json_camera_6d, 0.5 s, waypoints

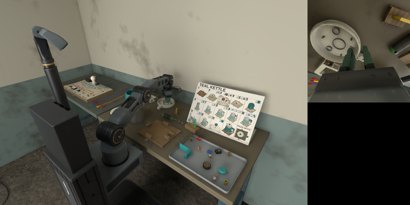R 116 -19 1414, 5 88 47, 13 47 -88, 24. Base. Camera 736, -6 -88 -47
{"arm": {"position": [0.116, -0.019, 1.414], "rotation": [0.990, -0.106, 0.094, 0.132, 0.465, -0.875], "gripper": 0.024}, "base": [0.000, 0.000, 0.000]}

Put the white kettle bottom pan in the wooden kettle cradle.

{"arm": {"position": [0.118, 0.026, 1.438], "rotation": [0.990, -0.108, 0.092, 0.133, 0.468, -0.874], "gripper": 0.024}, "base": [0.000, 0.000, 0.000]}
